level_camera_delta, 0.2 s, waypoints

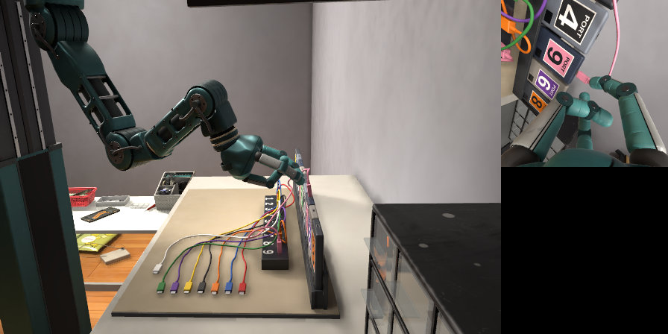R 83 248 761, 88 47 -4, 47 -88 -3, 27, tips 0 30 106, 15 9 153, -16 9 153. Base. Camera 436, -1 27 96, 100 3 0

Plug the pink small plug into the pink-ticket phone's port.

R507501500500500500499t500500500i500500500m500500500 B500500500
